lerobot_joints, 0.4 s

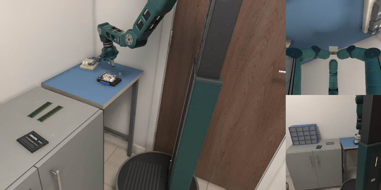R joints 37 27 66 -10 -104 26, 420 -355 60, 7 -58 -81, 49 -68 54, 15, tips 0 -17 137, 15 9 136, -11 6 134. Torso joints 764. Base. Camera 43 939 632, 10 -85 -52, -98 -17 9
{"j1.pos": 36.8, "j2.pos": 26.6, "j3.pos": 65.9, "j4.pos": -9.6, "j5.pos": -104.2, "j6.pos": 25.7, "grip.pos": 10, "thumb_x.pos": 0.0, "thumb_y.pos": -17.2, "thumb_z.pos": 136.6, "index_x.pos": 15.1, "index_y.pos": 8.7, "index_z.pos": 136.3, "middle_x.pos": -11.0, "middle_y.pos": 6.4, "middle_z.pos": 133.9, "t1.pos": 763.6, "forward.pos": 0.0, "left.pos": 0.0, "turn_left.pos": 0.0}

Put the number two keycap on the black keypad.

{"j1.pos": 36.8, "j2.pos": 25.8, "j3.pos": 69.0, "j4.pos": 4.9, "j5.pos": -108.7, "j6.pos": 58.2, "grip.pos": 0, "thumb_x.pos": 0.0, "thumb_y.pos": -14.5, "thumb_z.pos": 134.7, "index_x.pos": 10.4, "index_y.pos": 5.9, "index_z.pos": 133.5, "middle_x.pos": -10.7, "middle_y.pos": 6.1, "middle_z.pos": 133.6, "t1.pos": 763.6, "forward.pos": 0.2, "left.pos": 0.0, "turn_left.pos": 0.0}
